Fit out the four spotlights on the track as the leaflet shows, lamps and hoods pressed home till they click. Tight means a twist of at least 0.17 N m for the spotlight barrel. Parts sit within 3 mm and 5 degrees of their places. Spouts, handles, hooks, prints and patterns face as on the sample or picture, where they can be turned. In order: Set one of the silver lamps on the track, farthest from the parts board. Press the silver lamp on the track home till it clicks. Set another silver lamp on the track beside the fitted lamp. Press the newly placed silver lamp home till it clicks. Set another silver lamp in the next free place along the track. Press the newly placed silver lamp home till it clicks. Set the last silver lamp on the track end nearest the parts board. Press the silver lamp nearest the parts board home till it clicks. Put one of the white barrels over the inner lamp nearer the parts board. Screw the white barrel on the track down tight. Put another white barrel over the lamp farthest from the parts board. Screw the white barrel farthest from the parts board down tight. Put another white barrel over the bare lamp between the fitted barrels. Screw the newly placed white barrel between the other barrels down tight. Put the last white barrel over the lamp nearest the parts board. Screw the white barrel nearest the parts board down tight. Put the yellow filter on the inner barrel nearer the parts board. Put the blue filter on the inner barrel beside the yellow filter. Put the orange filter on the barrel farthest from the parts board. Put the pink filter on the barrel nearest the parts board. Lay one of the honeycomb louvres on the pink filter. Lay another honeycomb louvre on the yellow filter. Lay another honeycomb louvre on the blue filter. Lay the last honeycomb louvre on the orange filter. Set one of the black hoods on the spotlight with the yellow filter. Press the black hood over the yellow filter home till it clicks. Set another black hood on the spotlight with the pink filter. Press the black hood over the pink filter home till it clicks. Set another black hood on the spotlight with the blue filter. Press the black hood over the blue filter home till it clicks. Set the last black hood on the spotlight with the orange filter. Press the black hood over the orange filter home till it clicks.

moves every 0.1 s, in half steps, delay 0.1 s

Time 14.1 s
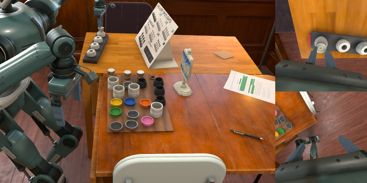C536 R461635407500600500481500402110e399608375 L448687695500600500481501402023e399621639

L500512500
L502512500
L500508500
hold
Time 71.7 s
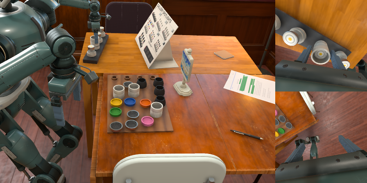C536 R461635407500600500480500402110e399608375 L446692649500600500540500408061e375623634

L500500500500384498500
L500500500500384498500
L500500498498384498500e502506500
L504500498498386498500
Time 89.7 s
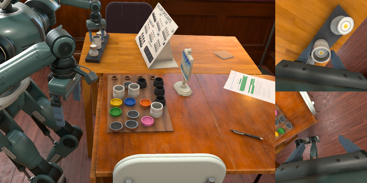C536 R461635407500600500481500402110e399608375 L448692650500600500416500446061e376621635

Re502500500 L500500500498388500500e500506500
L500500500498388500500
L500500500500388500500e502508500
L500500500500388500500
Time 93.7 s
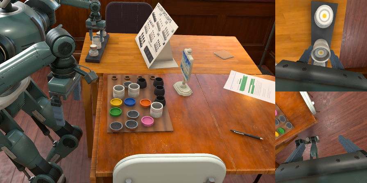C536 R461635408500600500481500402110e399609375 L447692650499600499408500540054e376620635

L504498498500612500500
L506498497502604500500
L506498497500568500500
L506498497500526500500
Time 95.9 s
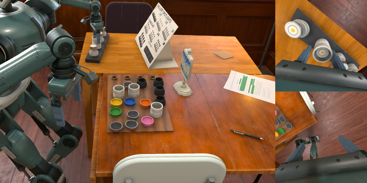C536 R461635407500600500480500402110e399609375 L448692650500600500459500591061e377620635

L504496504
L509494507500494500500
L507496505500462500500
L502498504500426500500
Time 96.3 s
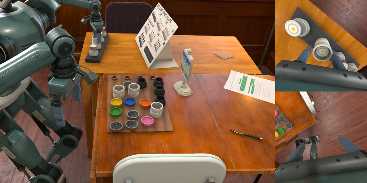C536 R461635407500600500480500402110e399608375 L449692651500600500455501589061e378620635

L498500500500408500500e500502502
L500500500500406500500
L500502500500404500500e500504502
L502500500500404500497
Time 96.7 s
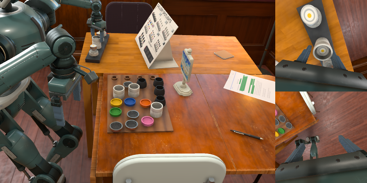C536 R461635408500600500481500402110e399608375 L448691651500600500410500544062e378620635

L502500498500406498500e498504502
L506500497500418498497
L506500497500480498500
L508500499500548498497e502500502
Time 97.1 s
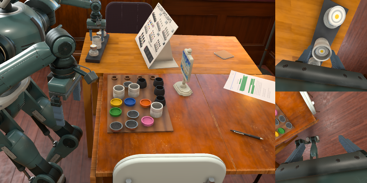C536 R460635407500600500481500402110e399609375 L447692651499600500401499485057e377620635

L508500499500586498500e502506498
L508500499500596500497e502504502
L508500499500598500500e502500502
L508500499500596498500e502498500
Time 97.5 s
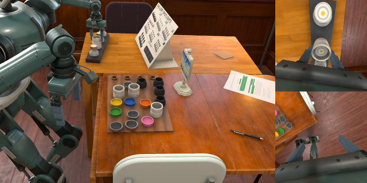C536 R460635407500600500481500402110e399609375 L448692651499600500409499541054e377621635

L506498499500596498500e500498500
L506498499500590498500
L506498499500560500500
hold
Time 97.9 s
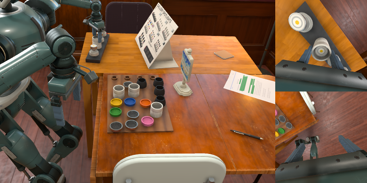C536 R461635407500600500480500402110e399609375 L448692651500600499451500587054e378620635

hold
hold
L504498500502502498490
L504498500502502498490
L504500500500502498490
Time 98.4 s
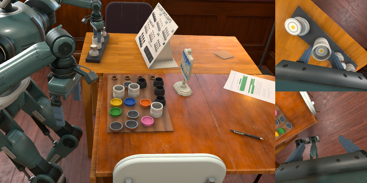C536 R461635408500600500481500402110e399609375 L448692651500600500454500589054e377620635

L504500500500502500500
hold
hold
hold
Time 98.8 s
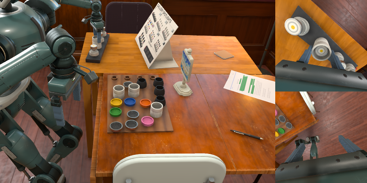C536 R461635407500600500481500402110e399609375 L448692651499600500455500589053e378620635

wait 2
L502504500
L502504500500506498500
L502504500500508500500
L504506500500508500500
hold
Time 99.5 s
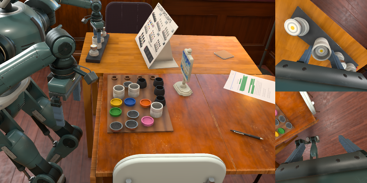C536 R460635407500600500480500402110e399609375 L448692651499600499457500590053e378620636

hold
L502504500500504498500
L502504500500506500500
hold
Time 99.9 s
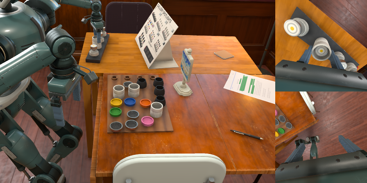C536 R460635407500600500480500402110e399609375 L448692651499600500459500591053e378620636

hold
L502504500500502500510
L502504500500502500508
L502504500
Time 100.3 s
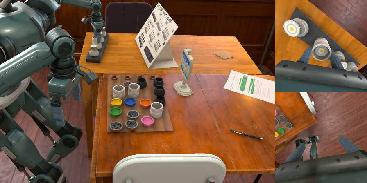C536 R461635407500600500480500402110e399609375 L448692651499600499460500592061e378620636

hold
L500500500500498500500
L500498500500488498500
L500498500500478498500
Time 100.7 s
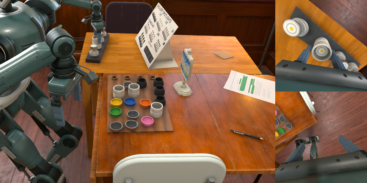C536 R461635407500600500480500402110e399609375 L449692651500600499457500590061e378620636

L500498500500474500500e498506500
L500498500500472500500
L500498500500470500500
L500498500500466500500
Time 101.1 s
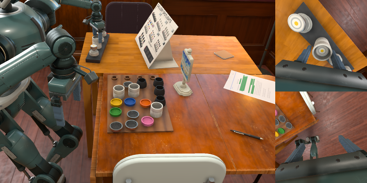C536 R461635407500600500481500402110e399609375 L449692651500600499440501580061e378620635

L500498500500448500500
L500500502500428500500e500502502
L500500500500416500500
L500500500500414500497e498504502
